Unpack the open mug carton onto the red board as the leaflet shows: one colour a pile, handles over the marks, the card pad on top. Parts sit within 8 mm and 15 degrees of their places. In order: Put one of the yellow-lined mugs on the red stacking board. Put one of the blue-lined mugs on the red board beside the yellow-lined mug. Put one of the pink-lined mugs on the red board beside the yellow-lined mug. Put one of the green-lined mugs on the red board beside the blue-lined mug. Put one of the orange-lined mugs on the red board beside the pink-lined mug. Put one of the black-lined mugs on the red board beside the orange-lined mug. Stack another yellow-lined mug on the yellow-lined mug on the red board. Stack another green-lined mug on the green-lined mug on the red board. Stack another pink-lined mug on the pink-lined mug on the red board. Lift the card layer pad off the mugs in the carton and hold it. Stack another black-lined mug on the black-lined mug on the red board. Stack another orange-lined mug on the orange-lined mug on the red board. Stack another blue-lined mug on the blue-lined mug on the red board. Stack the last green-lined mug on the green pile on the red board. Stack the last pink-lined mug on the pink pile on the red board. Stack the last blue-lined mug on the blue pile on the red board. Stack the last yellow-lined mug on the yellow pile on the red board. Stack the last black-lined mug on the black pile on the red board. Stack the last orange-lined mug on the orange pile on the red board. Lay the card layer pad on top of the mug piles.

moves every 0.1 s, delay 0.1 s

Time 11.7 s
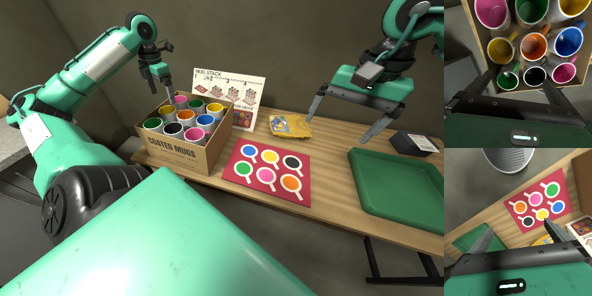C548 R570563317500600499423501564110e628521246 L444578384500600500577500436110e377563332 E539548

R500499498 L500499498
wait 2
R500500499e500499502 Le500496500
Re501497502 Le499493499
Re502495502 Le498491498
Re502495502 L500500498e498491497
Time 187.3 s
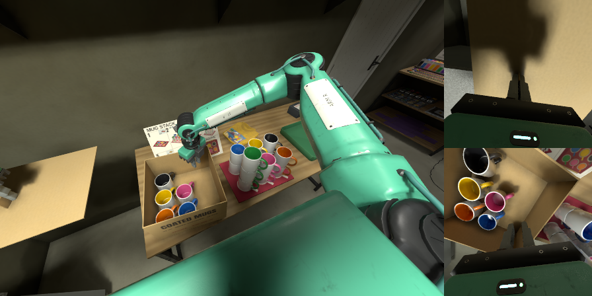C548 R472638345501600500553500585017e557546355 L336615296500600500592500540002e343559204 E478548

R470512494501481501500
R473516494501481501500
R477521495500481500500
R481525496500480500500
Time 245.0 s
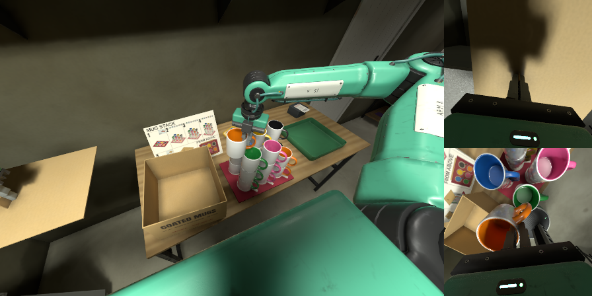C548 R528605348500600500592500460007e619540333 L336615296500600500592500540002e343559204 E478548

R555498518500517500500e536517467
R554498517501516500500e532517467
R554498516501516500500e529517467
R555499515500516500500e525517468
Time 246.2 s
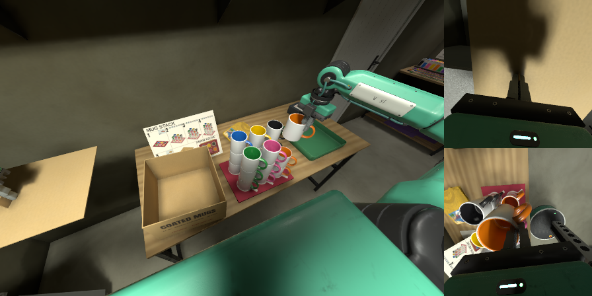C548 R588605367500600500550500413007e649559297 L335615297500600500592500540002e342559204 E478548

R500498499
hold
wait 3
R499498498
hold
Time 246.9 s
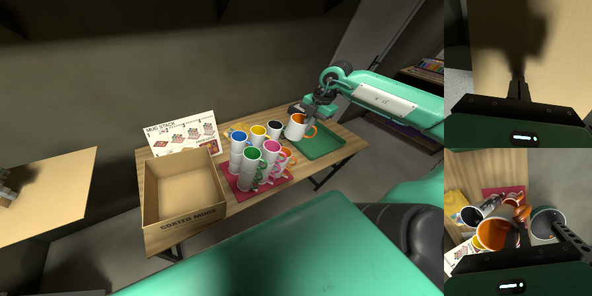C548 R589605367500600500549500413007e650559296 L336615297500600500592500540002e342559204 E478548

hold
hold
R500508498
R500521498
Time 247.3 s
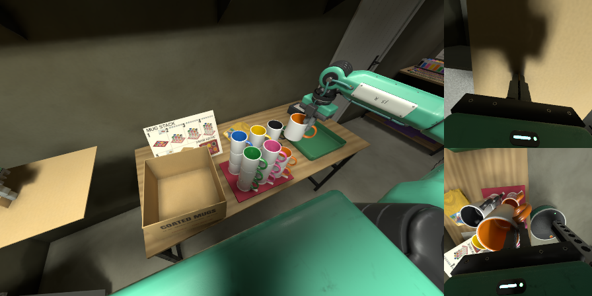C548 R589605367500600500549500413007e650559296 L336615297500600500592500540002e342559204 E478548

R501534498
R501541499501499500500
R501542499501498500500
R500539499
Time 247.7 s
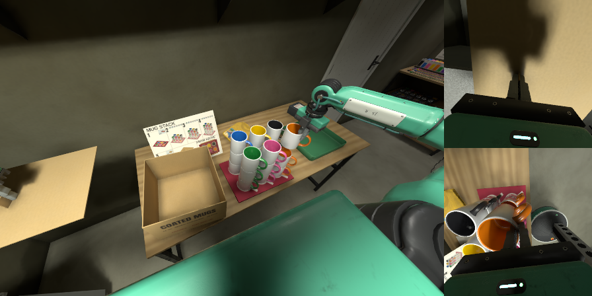C548 R589621367500600500550500413007e650560296 L336615297500600500592500540002e342559204 E478548

R500529499
R500520498
R500511499
R500509498500500500510
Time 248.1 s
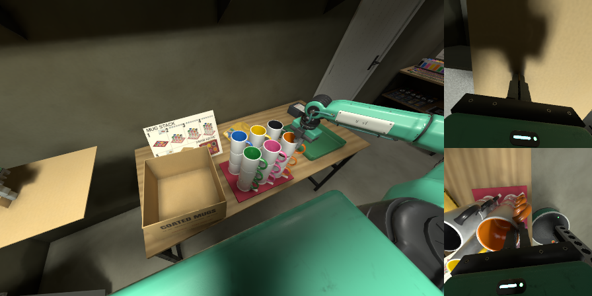C548 R589633366500600500550500414007e649560297 L336615297500600500592500540002e342559204 E478548

hold
R500501499
hold
hold
hold
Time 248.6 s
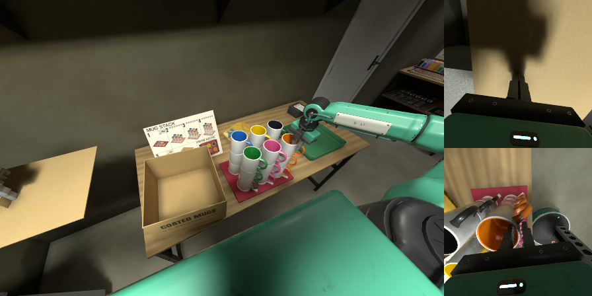C548 R589635367500600500550500414017e649560298 L336615297500600500592500540002e342559204 E478548

R501492498 L511499498501498500500
R501483498 L523499497501497501500
R500473498 L536499495500496501500
R501468499 L545498495500494500500
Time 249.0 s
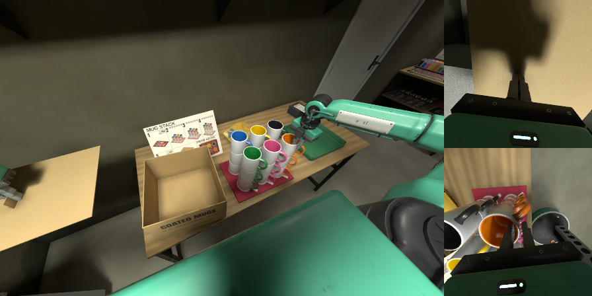C548 R589632366500600500550500414017e649560297 L340615296500600500591500542002e343559203 E478548

R501467499 L551498495500493499500
R500469499 L554499495500493499500
R500475499 L556499494500493499500
R500482499 L556499494500493499500e499497514
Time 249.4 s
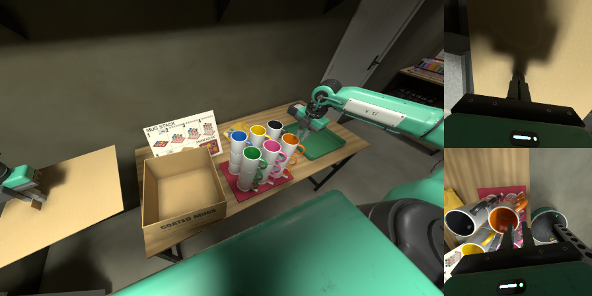C548 R589617367500600500550500414017e650559296 L363615294499600500586501552002e342560204 E478548

R500490499 L556499494500492499500
L555499495500492499500
L555499494500493499500
L555499494500493499500
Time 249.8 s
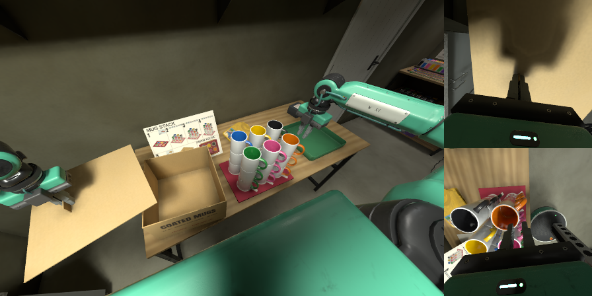C548 R589614367500600500550500414017e650559296 L387615293499600500579500561002e342559210 E478548

L555499494500493499500
L555499494500493500500e505498541
L551499495500493500500
L546499495500494499500
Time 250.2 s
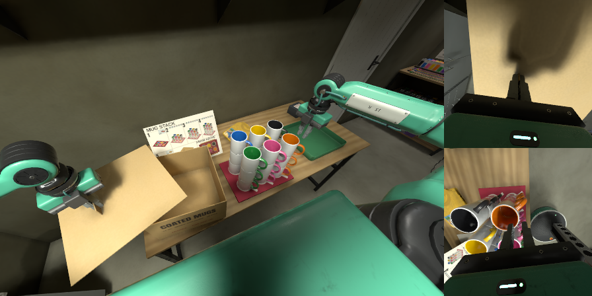C548 R589614367500600500550500414017e650559296 L410615291499600500572501569002e343559224 E478548

L535499496500495499500
L524499496500497499500
L512499497501498499500
hold
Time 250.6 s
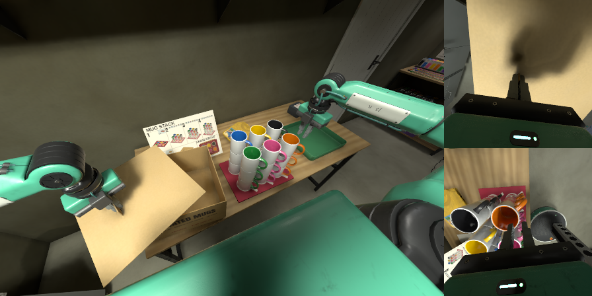C548 R589614367500600500550500414017e649559296 L423615289499600500568501574002e346560238 E478548

hold
hold
hold
hold
L499500499
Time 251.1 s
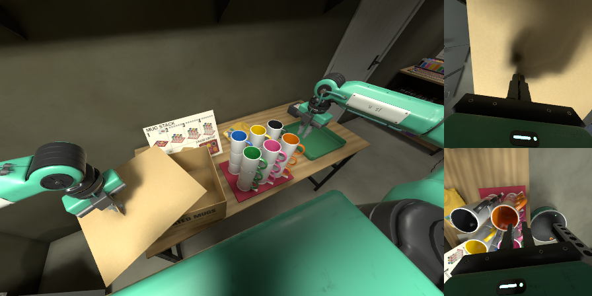C548 R589614367500600500550500414017e650559296 L424615289500600500567500574002e346560238 E478548

hold
L499499499500500500500
L499499499
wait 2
B500500496
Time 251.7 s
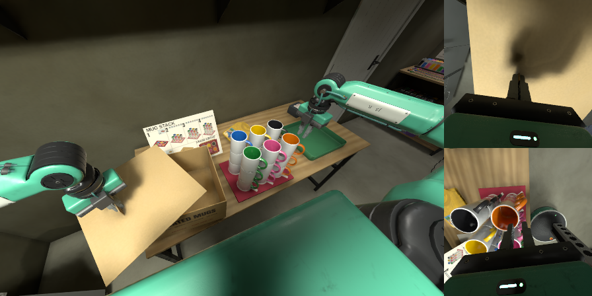C548 R589614367500600500550500414017e650559296 L423615290500600500567500574002e346560238 E478548

B500500485
B500500469
B500500454
B500500442
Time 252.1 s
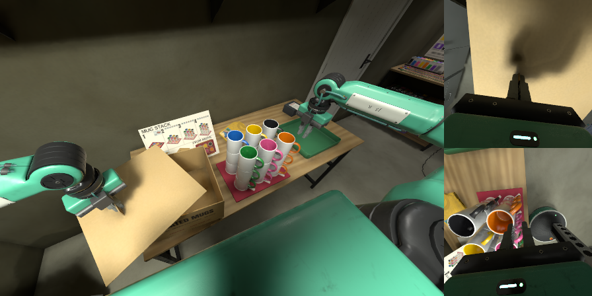C548 R589614367500600500550500414017e650559296 L424615290500600500567500574002e347560238 E478548

B500500434
B500500430
B500500430
B500500435
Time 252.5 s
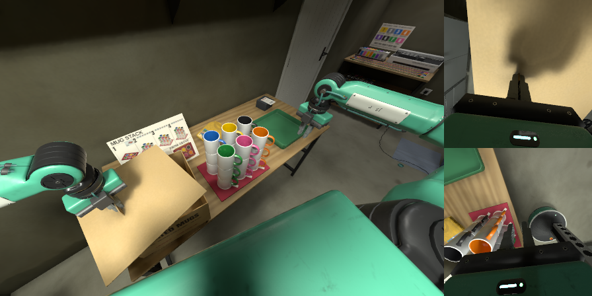C548 R589614366500600500550500414017e650559296 L423615290500600500567500574002e346560238 E478548

B500500444
B500500457
B500500473
B500500489
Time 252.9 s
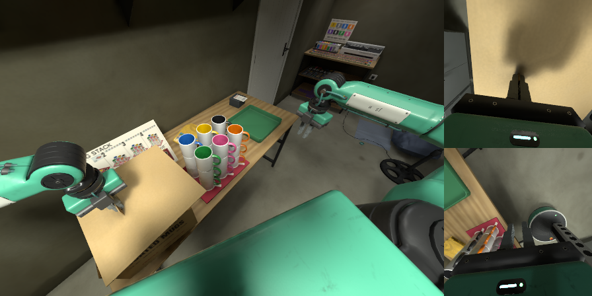C548 R589614367500600500550500414017e649559296 L423615290499600500567500574002e346560238 E478548

hold
hold
hold
hold
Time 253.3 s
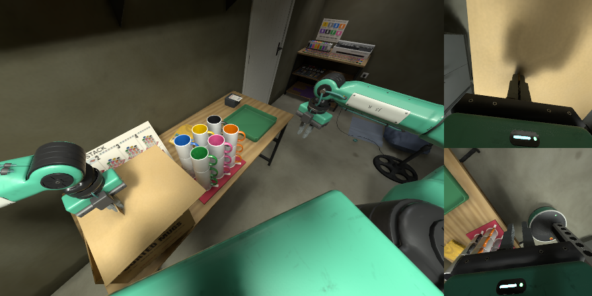C548 R589614367500600500550500414017e650559296 L423615290500600500567500574002e346560238 E478548

L506499507
L511499517
L517499527
L522499534
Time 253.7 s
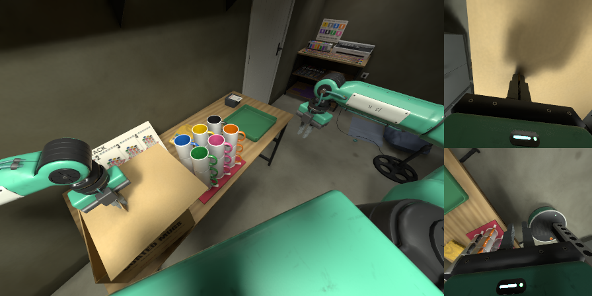C548 R589614367500600500550500414017e650559296 L426615293500600500567500574002e348560243 E478548

L526499539
L527499540
L527498540e525498541
R499498498 L526498540e528498539
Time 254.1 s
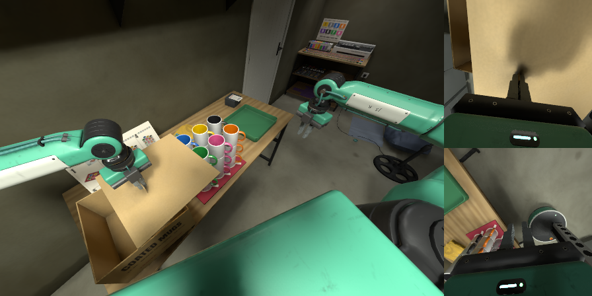C548 R589614366500600500550500414017e650559295 L436615309500600500567501574002e357561261 E478548

L526498541e529499537
L526498541e532499536
L526499541e532501533
L526498542e533500531
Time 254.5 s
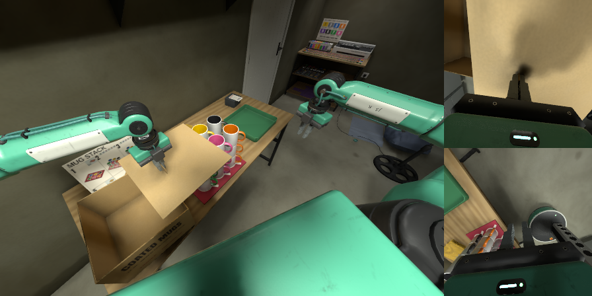C548 R589614366500600500550500414017e649559296 L446614325500600500567501574002e369560278 E478548

L526499541e534500529
L526498541e538500529
L526498541e538500526
L526498541e542500526
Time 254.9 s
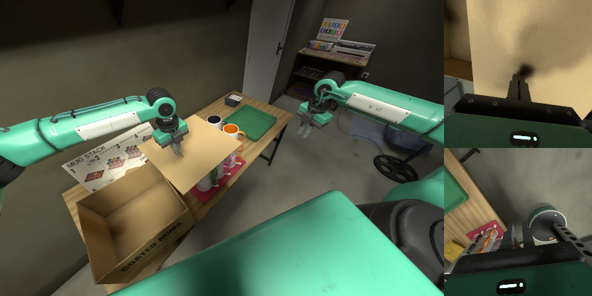C548 R589614366500600500550500414017e649559295 L459614345500600499567501574002e384559290 E478548

L526499540e542499523
L525500539
L521506534
L516513526
